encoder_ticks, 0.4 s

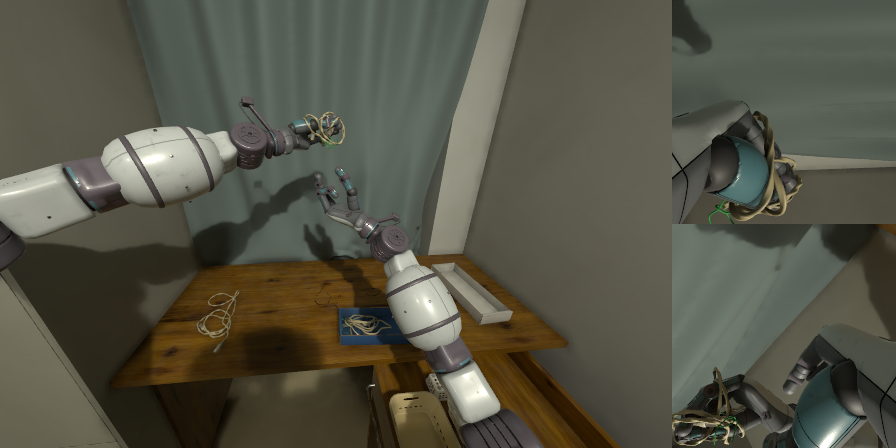R joints 59 12 -21 93 119 -31 103, 813 18 648, 8 37 92, 51 78 -36, 32, tips 21 22 153, 21 95 154, 9 54 93. L joints 118 41 -88 85 142 -7 75, 881 7 792, 8 -93 35, -95 4 32, 0, tips 16 -57 152, 30 -57 153, 5 -65 156. Torso joints 521. Base. Head 0 23. Camera 178 -1 771, 92 0 -39, 0 -100 0
2716,2182,1809,3105,3405,1692,3215,32,21,22,153,21,95,154,9,54,93,3394,2511,1051,3020,3658,1965,2900,0,16,-57,152,30,-57,153,5,-65,156,521,0,0,2048,2048,2308

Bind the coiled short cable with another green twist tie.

2709,2127,1842,3079,3575,1650,3403,32,21,21,153,21,95,154,9,54,93,3396,2510,1050,3020,3658,1966,2901,0,23,-69,149,29,-52,151,6,-57,152,520,0,0,2048,2048,2308
